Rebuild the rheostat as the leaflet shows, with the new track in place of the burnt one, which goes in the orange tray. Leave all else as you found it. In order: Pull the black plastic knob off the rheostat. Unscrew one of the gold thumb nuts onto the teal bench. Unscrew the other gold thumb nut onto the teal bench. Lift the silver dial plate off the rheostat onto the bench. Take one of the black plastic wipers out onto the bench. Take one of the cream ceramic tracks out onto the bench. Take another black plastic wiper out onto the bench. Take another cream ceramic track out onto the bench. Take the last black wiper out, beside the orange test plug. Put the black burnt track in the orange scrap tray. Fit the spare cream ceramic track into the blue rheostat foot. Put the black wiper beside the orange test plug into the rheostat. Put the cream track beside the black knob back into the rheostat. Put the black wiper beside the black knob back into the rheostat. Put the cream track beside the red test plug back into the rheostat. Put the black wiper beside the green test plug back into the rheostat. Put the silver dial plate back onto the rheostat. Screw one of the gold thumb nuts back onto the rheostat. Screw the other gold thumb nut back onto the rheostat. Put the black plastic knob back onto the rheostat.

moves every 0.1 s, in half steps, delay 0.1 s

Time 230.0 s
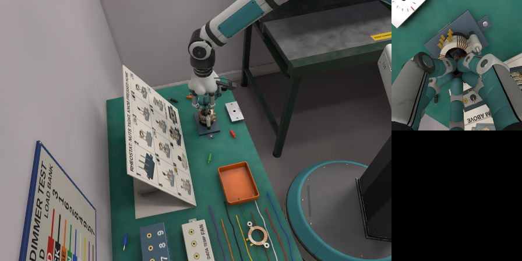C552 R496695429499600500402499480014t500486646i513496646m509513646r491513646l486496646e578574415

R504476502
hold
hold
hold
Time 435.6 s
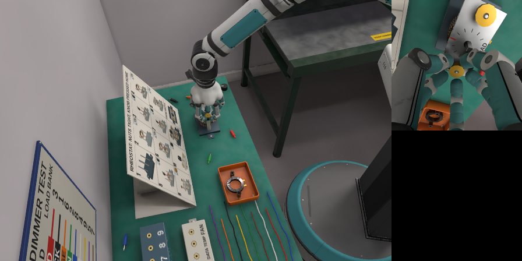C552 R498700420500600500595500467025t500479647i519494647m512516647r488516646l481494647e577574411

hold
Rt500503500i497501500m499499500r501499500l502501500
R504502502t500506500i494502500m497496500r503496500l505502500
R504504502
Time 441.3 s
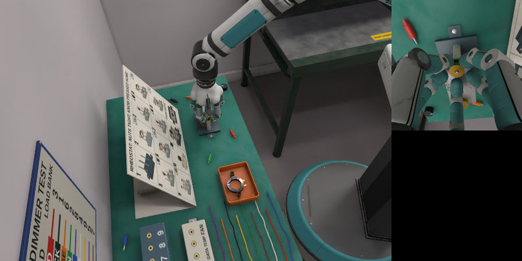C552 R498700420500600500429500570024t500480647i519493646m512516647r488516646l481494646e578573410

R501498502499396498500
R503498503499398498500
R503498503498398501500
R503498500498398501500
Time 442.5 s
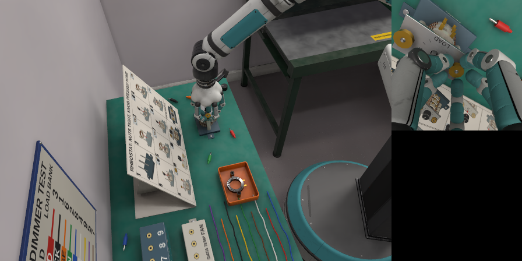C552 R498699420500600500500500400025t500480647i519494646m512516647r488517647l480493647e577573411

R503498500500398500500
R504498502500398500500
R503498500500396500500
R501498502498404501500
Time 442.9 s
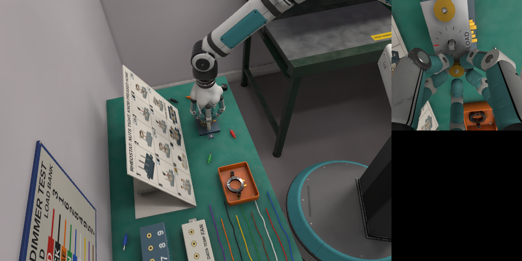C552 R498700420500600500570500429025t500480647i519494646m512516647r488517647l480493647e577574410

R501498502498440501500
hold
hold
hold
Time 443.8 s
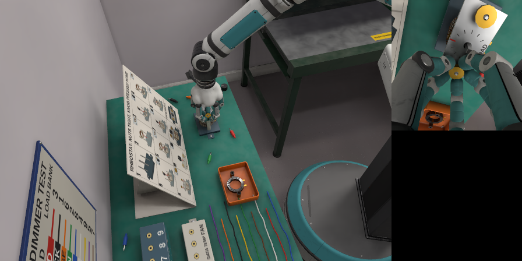C552 R498700420500600500594500467018t500483647i516495646m510514647r490514647l484495647e577574411

R503500500500582500500t500505498i496501498m496495497r502496498l506502497
R501500502500602500500t500510495i490504493m492491493r506490493l512504493
R501500502500606500500t500514493i484507489m489486489r510485490l519505489
R501498502500604500500t500514492i484507489m488485489r510483489l520505488
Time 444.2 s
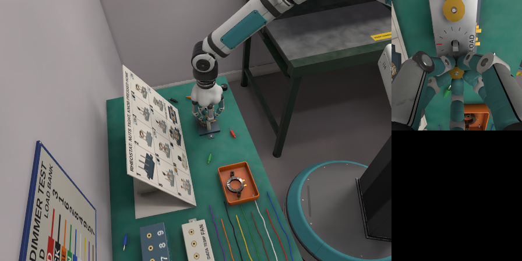C552 R498701420500600500557500418016t500484647i514494646m509512647r492514646l485496647e577574411

R503498500500604500500r508483489l519503489
R503498500500604500500t500513493
R501498502500604500500
R501498502500606500500i485508491r507483490
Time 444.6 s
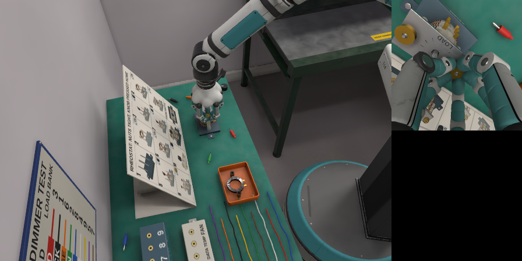C552 R498701420500600500482500402014t500485646i514494646m509512646r493514646l485496647e577574411

R501498502500606500500
R501498502500604500500
R501498502500604500500
R503498503500604500500i485509490r506482490l519502489
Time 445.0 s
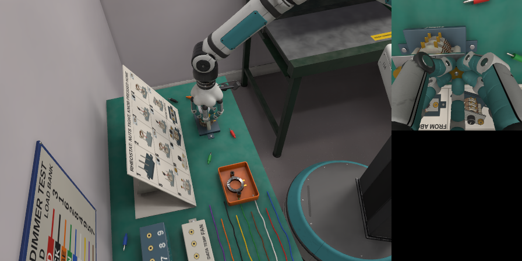C552 R498701420500600500423500436014t500485646i514494646m509512646r493513646l485496647e577574410

R503498503498604501500t500511494i488509492m490488492r504484492l517500491
R503498503498606501500t500510495i489508493m492490493r503486493l515501492
R503498503498606501500t500511494i487508491m491488491r505485491l517502491
R503498503500604500500t500513493i485508490m490486490r507483490l518504489
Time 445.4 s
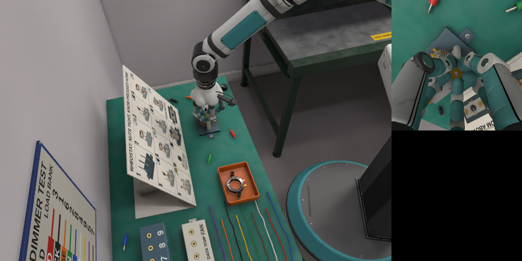C552 R498701420500600500401500510015t500484647i514495646m509512647r491513647l486495647e577574410

R503498503500604500500m490485489r507483489l519504488
R504498502500604500500
R504498502498606501500r505482489
R504498502498606501500
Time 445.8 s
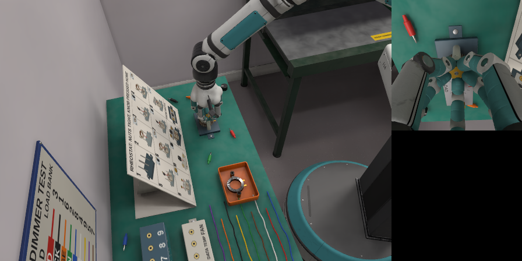C552 R498701420500600501437499578014t500484647i514495646m509512646r493513646l486495647e577574410

R504496502498604501500
R503496500500604500500
R503498500500606500500
R503498500500606500500t500512494i487510491m490489492r503484492l517501491
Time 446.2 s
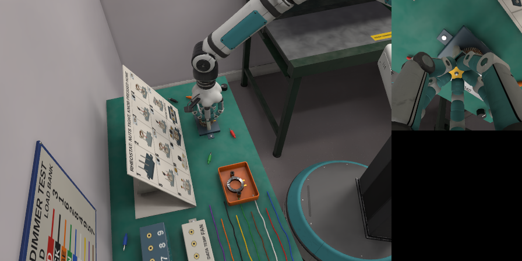C552 R498701420500600500522500598014t500484647i514494646m510511646r492513646l486496646e577574411

R503498500500604500500t500510494i489510492m490492493r502485492l515499492
R501498502498604501500t500511494i488513491m487492492r504485491l517498491
R503498503498598501500t500512493i486514489m484490490r508485490l519497490
R503498503500562500500i485514488m484488489r509486490l520497489
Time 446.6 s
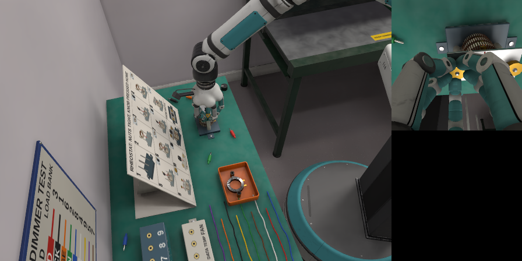C552 R498701420500600500579500562014t500485646i514493646m512511647r489511646l485497646e577574410

R503498503500524500500m484489489r510486490
Rl520497489
hold
Rt500509495i489510492m489490492r508490493l516498492
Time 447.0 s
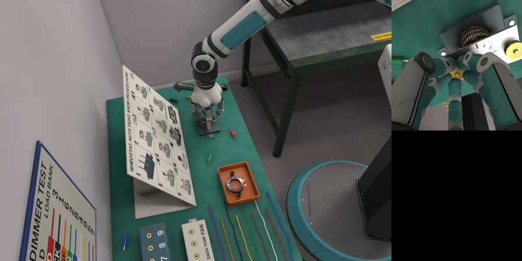C552 R498701420500600500593500537014t500485646i514493646m511511647r489510646l486496646e577574411

Rt500503499i496504498m496497498r503497498l505500498
Rt500499500i500499500m501500500r500501500l500501500
Ri501500500l499500500
Rt500499499m500501499
Ri501501499m500501499r500501499l500499499
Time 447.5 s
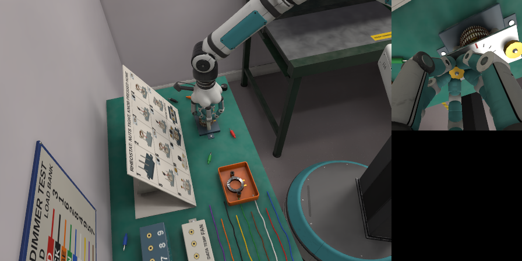C552 R498701420500600500593500537018t500483646i515492646m512512647r488512646l483496647e577574411

Rt500498499i503500499m501503499r498503499l498499499
Rt500495500i506500500m502505500r497506500l495497499
Rr498506501l494497500
Ri503501501m501503501r500504501l497498500
R503494500
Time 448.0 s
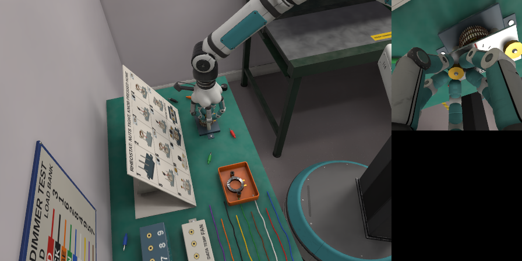C552 R498701420500600500593500537027t500478646i521492646m514516646r486517646l479494646e577574411

R503476500m499501500
R504460507500496500500r501500500
R513460535500484500500
R524468568500472500500
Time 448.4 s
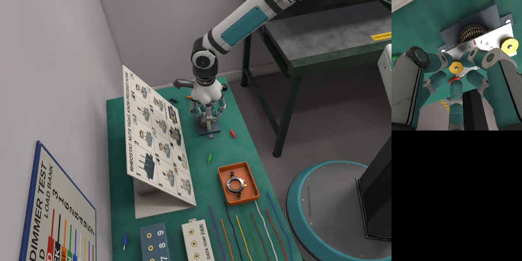C552 R498696420500600500592500538028t500478646i521493647m513517646r486518646l478493646e579571411

R529480590499466498500
R530490597500466500500
R531498596500466500500
R531498596500466500500
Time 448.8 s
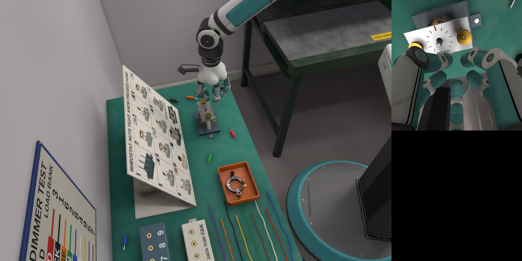C552 R504692438500600500581500559028t500478646i521493647m513517646r487518646l478493646e583567419

R531498596500466500500
R531502596500466500500
R532512593500466500500
R530526587502466499500
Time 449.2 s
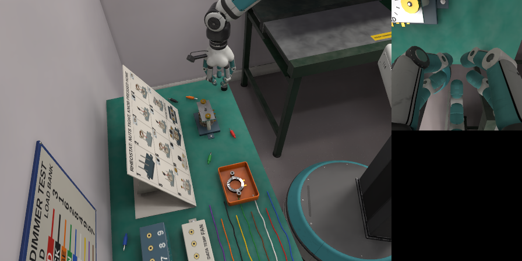C552 R510692459500600499563501578028t500478646i521493647m513517646r487518646l478493646e586568429

R523544569503466500500
R515556547501466502500
R511552522500466500500
R506540508500460500500
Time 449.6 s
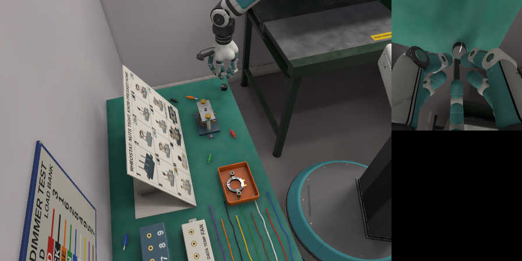C552 R515703474500600499537500593028t500478646i521493647m513518646r487518646l478493646e585576438

R503520500501436502500
R502504499501412502500
R502498499500402500500
R502498499500398500500
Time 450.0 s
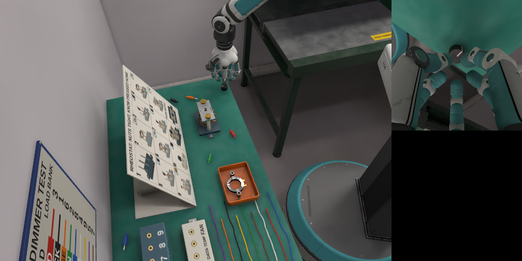C552 R516707475500600500494500600028t500478646i521493647m513518646r487518646l478493646e584578439

R501498502500398500500
R503498500500398500500
R502498499500398500500
R502498499500398500500
